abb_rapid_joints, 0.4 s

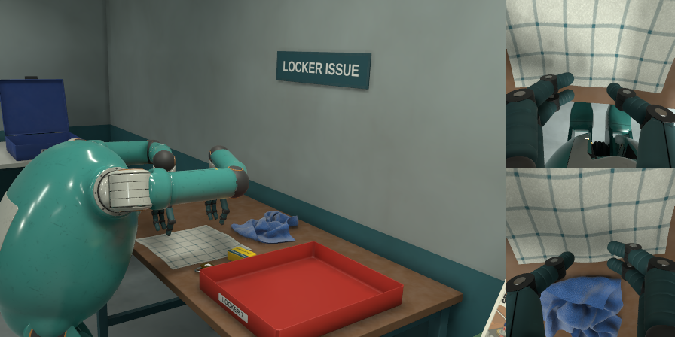R joints 106 23 -68 74 84 -93 -18, 510 74 882, 0 3 -100, -2 100 3, 40, tips 0 -29 145, 12 28 146, -12 28 147. L joints 97 46 -66 137 -92 97 23, 297 65 884, 0 2 -100, 2 -100 -2, 39, tips 0 29 145, 12 -28 147, -12 -28 147. Torso joints 417. Base. Camera -361 -1403 1472, 55 80 -23, 83 -56 3
T_ROB_R: MoveAbsJ [106.2,22.5,-67.6,74.3,83.9,-92.8,-17.8], vmax, fine, tool0;
T_ROB_R: g_MoveTo 39.6;
T_ROB_R: Set_thumb [0.0,-28.6,145.2];
T_ROB_R: Set_index [11.5,28.0,146.1];
T_ROB_R: Set_middle [-11.5,28.2,146.8];
T_ROB_L: MoveAbsJ [97.4,45.8,-66.1,136.8,-91.7,96.9,22.6], vmax, fine, tool0;
T_ROB_L: g_MoveTo 39.5;
T_ROB_L: Set_thumb [0.0,28.7,145.5];
T_ROB_L: Set_index [11.5,-27.9,146.8];
T_ROB_L: Set_middle [-11.5,-27.9,147.0];
Set_torso [417.4];
Set_base [0.0,0.0,0.0];

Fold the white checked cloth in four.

T_ROB_R: MoveAbsJ [101.2,20.8,-70.1,73.1,79.6,-88.5,-17.8], vmax, fine, tool0;
T_ROB_R: Set_thumb [0.0,-28.7,145.3];
T_ROB_R: Set_index [11.5,28.3,146.1];
T_ROB_R: Set_middle [-11.5,28.2,146.0];
T_ROB_L: MoveAbsJ [91.1,44.8,-72.5,136.0,-102.6,94.6,20.1], vmax, fine, tool0;
T_ROB_L: g_MoveTo 39.8;
T_ROB_L: Set_thumb [0.0,29.0,145.5];
T_ROB_L: Set_index [11.5,-28.1,147.1];
T_ROB_L: Set_middle [-11.5,-28.3,147.0];
Set_base [0.0,0.1,0.0];
